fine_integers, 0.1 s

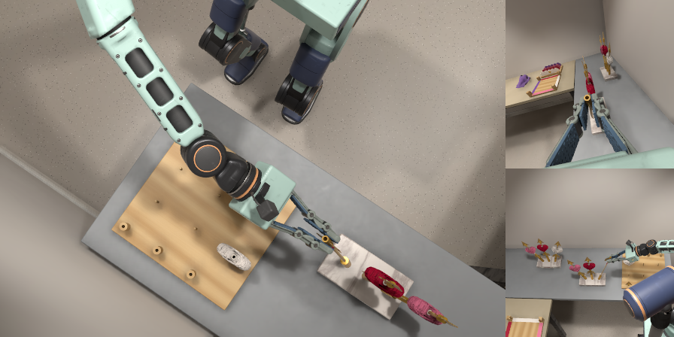R 437 367 1049, -3 89 -45, 100 3 -1, 11. Base. Camera 516 261 2158, -10 -6 -99, -57 82 0
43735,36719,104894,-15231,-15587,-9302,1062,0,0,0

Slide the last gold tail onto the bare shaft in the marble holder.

43746,37123,104422,-15228,-15554,-9326,1,-3,3,3
